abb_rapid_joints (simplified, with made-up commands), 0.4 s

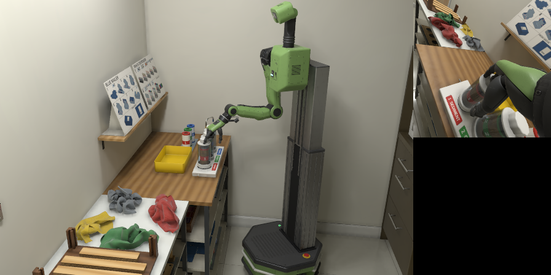R joints -9 -5 112 -59 -11, 452 -125 194, 12 -4 -99, 98 13 12, 60, tips 15 -1 124, 17 105 123, 6 43 74, -10 40 66. Torso joints 939. Base. Camera 1222 2077 1141, -29 -88 -37, -95 32 -1
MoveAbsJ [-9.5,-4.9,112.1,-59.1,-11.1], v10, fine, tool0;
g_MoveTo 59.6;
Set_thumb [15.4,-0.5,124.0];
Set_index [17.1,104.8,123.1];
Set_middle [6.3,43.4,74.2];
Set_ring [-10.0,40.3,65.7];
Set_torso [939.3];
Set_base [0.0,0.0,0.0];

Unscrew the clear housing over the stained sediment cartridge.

MoveAbsJ [-14.7,-2.4,115.2,-54.6,-3.9], v80, fine, tool0;
g_MoveTo 49.7;
Set_thumb [15.4,-0.7,124.0];
Set_index [16.4,83.8,126.8];
Set_middle [6.3,43.4,73.4];
Set_ring [-10.0,40.5,65.1];
Set_base [-0.1,0.0,0.0];
